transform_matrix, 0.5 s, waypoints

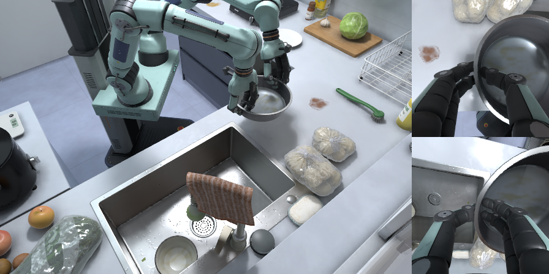R 584 -390 1008, 4 5 -100, 63 77 7, 0, tips 0 -10 176, 15 12 177, -15 11 177. L 715 -234 1012, 28 -36 -89, -66 -75 9, 0, tips 0 9 175, 15 -10 178, -15 -8 177. Camera 585 -1156 1741, -12 64 -76, 99 15 -2
right matrix: -0.776 0.630 0.039 0.584 0.631 0.774 0.055 -0.390 0.004 0.067 -0.998 1.008; gripper: 0.000; thumb: 0.000 -0.010 0.176; index: 0.015 0.012 0.177; middle: -0.015 0.011 0.177
left matrix: 0.700 -0.658 0.278 0.715 -0.561 -0.747 -0.357 -0.234 0.443 0.093 -0.892 1.012; gripper: 0.000; thumb: 0.000 0.009 0.175; index: 0.015 -0.010 0.178; middle: -0.015 -0.008 0.177

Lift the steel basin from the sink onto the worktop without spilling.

right matrix: -0.785 0.619 0.038 0.651 0.620 0.783 0.048 -0.317 0.000 0.061 -0.998 0.952; thumb: 0.000 0.016 0.161; index: 0.015 -0.010 0.167; middle: -0.015 -0.007 0.168
left matrix: 0.702 -0.651 0.289 0.780 -0.553 -0.753 -0.356 -0.158 0.450 0.090 -0.889 0.958; thumb: 0.000 -0.016 0.161; index: 0.015 0.011 0.167; middle: -0.015 0.011 0.168
